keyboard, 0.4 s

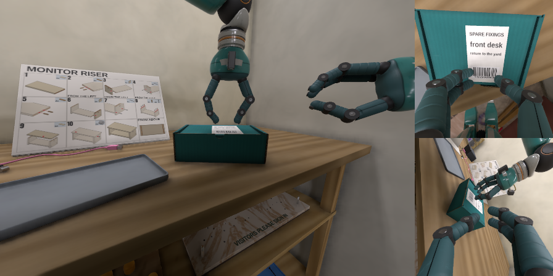R 222 -17 288, -89 16 43, 5 -89 45, 13, tips 0 -16 145, 12 15 147, -12 15 146. L 48 26 347, -3 100 2, 100 3 -6, 36, tips 0 27 146, 12 -26 147, -12 -26 147. Base. Head -3 13. Camera 135, 0 23 97, 100 0 0

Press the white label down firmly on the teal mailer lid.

R> x1 L> d1 f10 w27 l3 x1
